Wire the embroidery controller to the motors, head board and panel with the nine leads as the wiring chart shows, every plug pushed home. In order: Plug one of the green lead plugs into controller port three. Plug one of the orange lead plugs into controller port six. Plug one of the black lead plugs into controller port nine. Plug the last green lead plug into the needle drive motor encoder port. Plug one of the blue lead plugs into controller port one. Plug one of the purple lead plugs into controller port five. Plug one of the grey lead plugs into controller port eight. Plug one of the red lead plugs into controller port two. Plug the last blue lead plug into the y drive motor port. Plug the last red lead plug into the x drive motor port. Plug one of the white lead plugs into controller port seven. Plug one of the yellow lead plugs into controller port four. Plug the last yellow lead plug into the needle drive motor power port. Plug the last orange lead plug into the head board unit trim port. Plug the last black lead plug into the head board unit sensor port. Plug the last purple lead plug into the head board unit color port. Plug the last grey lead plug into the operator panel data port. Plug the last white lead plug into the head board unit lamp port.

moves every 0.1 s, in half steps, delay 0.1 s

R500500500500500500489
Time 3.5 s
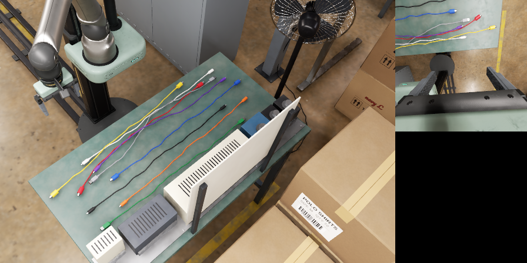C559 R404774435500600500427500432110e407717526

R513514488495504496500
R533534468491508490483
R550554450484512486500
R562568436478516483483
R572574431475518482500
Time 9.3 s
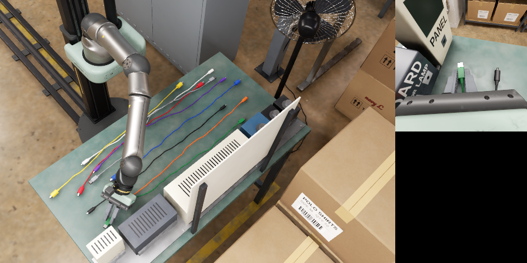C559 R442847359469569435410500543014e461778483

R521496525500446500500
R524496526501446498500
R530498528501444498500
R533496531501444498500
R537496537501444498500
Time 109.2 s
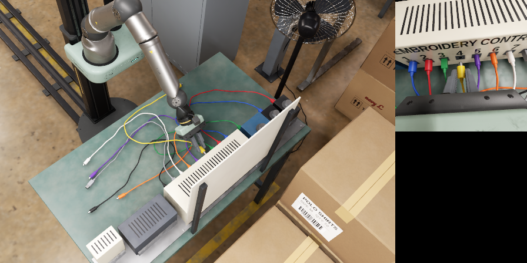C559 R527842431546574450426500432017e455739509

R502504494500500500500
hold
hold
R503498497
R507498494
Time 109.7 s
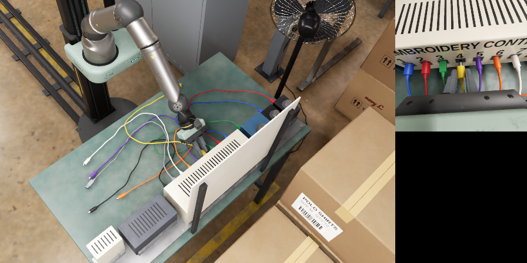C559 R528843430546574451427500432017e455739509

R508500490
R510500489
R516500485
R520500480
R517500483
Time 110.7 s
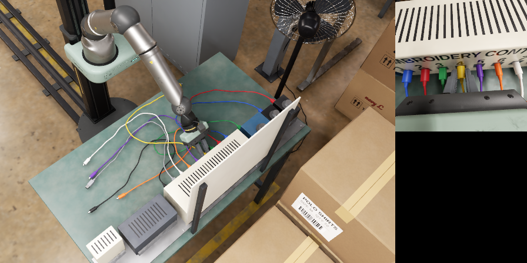C559 R530843427546574451427500432017e454742504

R500500500
hold
R499496502
R492480510
R482462519500498500500
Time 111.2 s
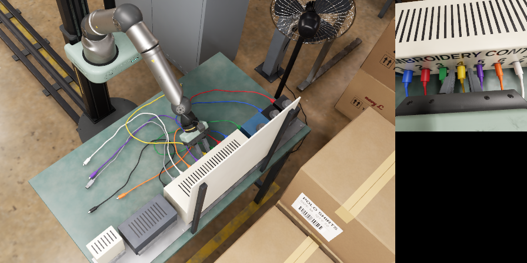C559 R531842427546573450427500432027e454741505

R477460532502484501500
R475466544502470501500
R468472563500458500500
R467480590500450500500
R464488604500448500500
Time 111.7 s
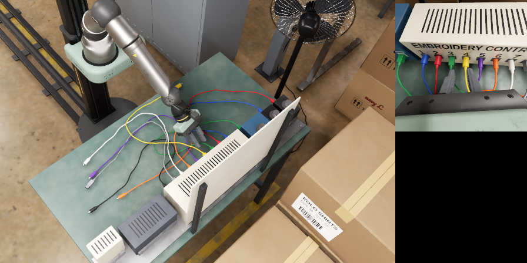C559 R523833440557574463446500416027e426734499

R463492610500448500500
R464492615502448501500
R460494613503448499500
R460496613501448498500
R460500613501446498500
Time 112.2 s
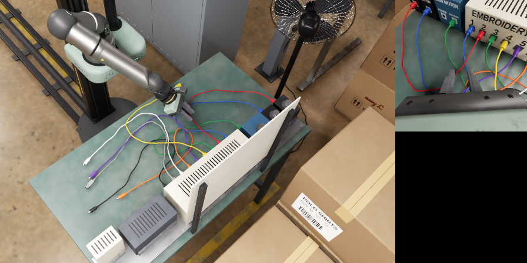C559 R513831471567574494491500400027e394744488

R460504613502446501500e418594451
R458506613502448501500e437590457
R462510614502448501500
R464514608502448501500
R470522593500452500500
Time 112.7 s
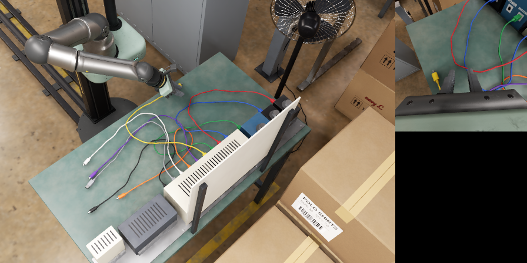C559 R502832502561575526539500408027e379765478

R480528578500458500500
R493536553502466501500
R502538529502474501500
R504526512502486501500
hold
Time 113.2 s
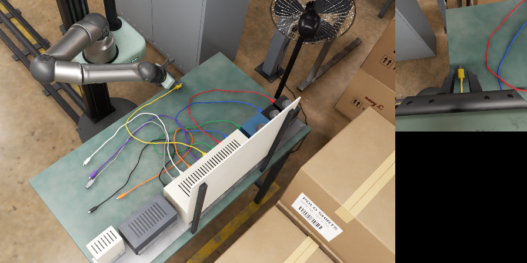C559 R499841517550574544567500425027e384778471

hold
R500500500500500500500
R502504501
R505520504500504500500e508502496
R508536507500510500500e513490499
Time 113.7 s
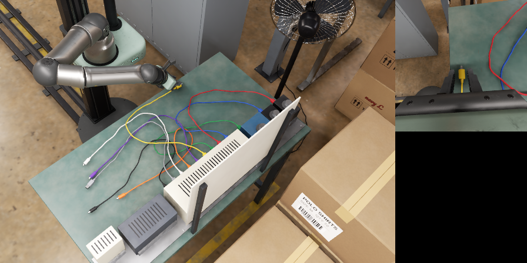C559 R499843518550574544566500425027e385778470

R505540508e518492498
R503538503e515502495
R502528501e510506495
R502518501e508506496
R500508500e503502499
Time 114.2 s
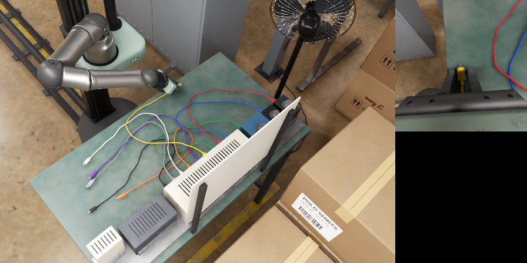C559 R500852519551574543564500423027e388778470

Re500498500
hold
R500500500500502500473
hold
hold
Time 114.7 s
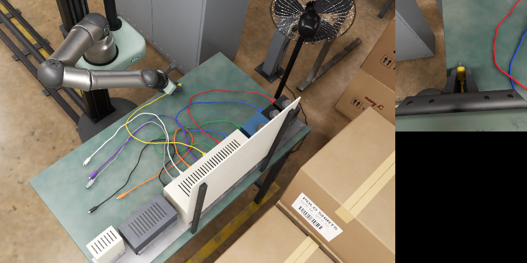C559 R501852519552574542563500422017e389778470

hold
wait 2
R500486500
R501466498
R505444491500512500500
R518430481500526500500e491434531
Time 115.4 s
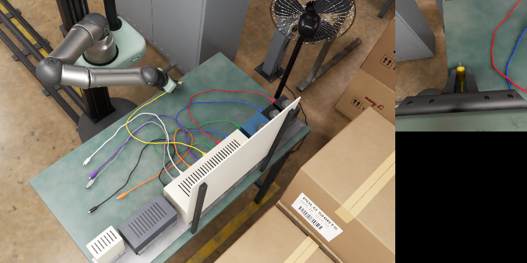C559 R501845518553574540560500420017e387773472

R548436469500538500500
R578454452500548500500
R597470446500552500500
R599476445501552498500
R589482450499546497500
